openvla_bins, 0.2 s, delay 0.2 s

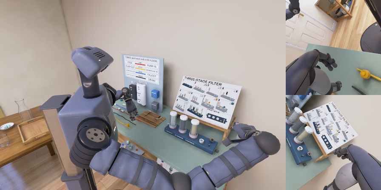R 442 212 662, 28 68 68, 10 -72 68, 96, tips 15 -12 123, 21 106 124, 4 106 125, -13 107 122, -28 104 102. L -82 184 1152, 28 85 44, -19 -40 90, 36, tips 15 -21 124, 24 -73 125, 6 -72 126, -10 -40 66, -22 -39 60. Base. Camera 742, -3 -91 -41

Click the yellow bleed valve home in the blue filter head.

128 128 128 128 128 128 255 128 128 128 128 128 128 128 128 128 128 128 128 128 128 128 122 136 133 128 130 129 95 128 128 128 128 128 128 128 128 128 128 128 128 128 128 128 128 128 128
